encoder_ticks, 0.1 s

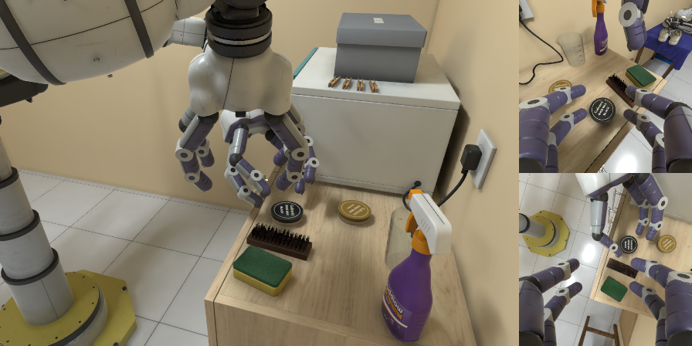R joints 92 7 -75 52 97 -97 22, 840 7 186, -12 25 -96, 90 44 0, 110, tips 29 -68 234, 29 67 234, -29 68 235, -29 -68 234. L joints 74 46 -81 108 -131 43 -53, 867 137 80, 65 -49 -59, -60 -80 0, 85, tips 29 55 234, 29 -55 234, -29 -55 235, -29 55 234. Torso joints 544. Camera 1096 -485 501, -36 79 -51, 91 42 1
3094,2122,1195,2643,3156,942,2297,110,29,-68,234,29,67,234,-29,68,235,-29,-68,234,2891,2569,1121,3273,559,2534,1446,85,29,55,234,29,-55,234,-29,-55,235,-29,55,234,544

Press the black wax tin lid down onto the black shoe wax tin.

3095,2121,1194,2642,3156,941,2296,110,29,-68,234,29,67,234,-29,69,235,-29,-68,234,2891,2601,1126,3341,544,2559,1479,85,29,55,234,29,-55,234,-29,-55,235,-29,56,235,544
